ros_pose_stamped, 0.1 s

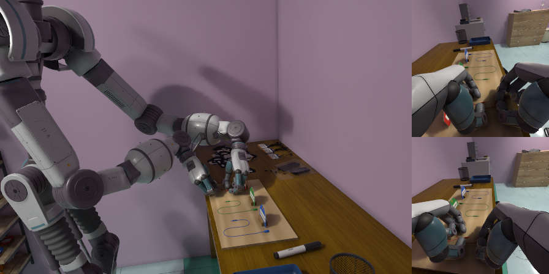R 563 59 8, 57 3 -82, 1 -100 -4, 0, tips 25 46 133, 27 67 136, 9 56 78. L 613 63 6, -38 -17 -91, -42 91 1, 5, tips 25 -40 132, 26 -77 135, 9 -54 93. Base. Camera 622 -949 535, -8 96 -28, 99 6 -8
right_pose: {position: {x: 0.5631, y: 0.0594, z: 0.0077}, orientation: {x: -0.955, y: 0.003, z: -0.297, w: 0.019}}
right_gripper: {position: 0.0000}
right_thumb: {thumb_x: 0.0247, thumb_y: 0.0465, thumb_z: 0.1335}
right_index: {index_x: 0.0274, index_y: 0.0671, index_z: 0.1362}
right_middle: {middle_x: 0.0090, middle_y: 0.0563, middle_z: 0.0782}
left_pose: {position: {x: 0.6132, y: 0.0634, z: 0.0064}, orientation: {x: 0.212, y: -0.954, z: 0.041, w: 0.208}}
left_gripper: {position: 0.0051}
left_thumb: {thumb_x: 0.0246, thumb_y: -0.0398, thumb_z: 0.1324}
left_index: {index_x: 0.0265, index_y: -0.0766, index_z: 0.1350}
left_middle: {middle_x: 0.0089, middle_y: -0.0541, middle_z: 0.0933}
base: {forward: 0.0000, left: 0.0000, turn_left: 0.000}

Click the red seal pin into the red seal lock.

right_pose: {position: {x: 0.5630, y: 0.0593, z: 0.0055}, orientation: {x: -0.955, y: 0.003, z: -0.296, w: 0.019}}
right_thumb: {thumb_x: 0.0256, thumb_y: 0.0549, thumb_z: 0.1295}
right_index: {index_x: 0.0293, index_y: 0.0583, index_z: 0.1313}
right_middle: {middle_x: 0.0090, middle_y: 0.0563, middle_z: 0.0781}
left_pose: {position: {x: 0.6122, y: 0.0639, z: 0.0044}, orientation: {x: 0.203, y: -0.956, z: 0.040, w: 0.208}}
left_gripper: {position: 0.0086}
left_thumb: {thumb_x: 0.0226, thumb_y: -0.0368, thumb_z: 0.1344}
left_index: {index_x: 0.0255, index_y: -0.0776, index_z: 0.1359}
left_middle: {middle_x: 0.0089, middle_y: -0.0541, middle_z: 0.0934}
base: {forward: 0.0000, left: -0.0002, turn_left: 0.000}
